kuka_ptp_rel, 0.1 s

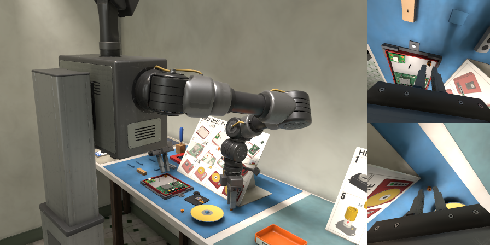R joints 81 31 -117 115 -64 -20 26, 402 -220 28, 0 0 -100, -57 -82 0, 24. L joints 79 38 -114 117 -46 -14 65, 399 164 44, -3 -34 -94, 100 -9 0, 14. Torso joints 798. Base. Camera -483 -906 622, 66 71 -25, 73 -68 1

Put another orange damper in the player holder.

R: PTP_REL {A1 -0.42, A2 -0.14, A3 -0.05, A4 -0.44, A5 0.23, A6 -0.23, A7 -0.31}
L: PTP_REL {A1 0.53, A2 0.12, A3 0.27, A4 0.47, A5 -0.49, A6 0.33, A7 0.56}
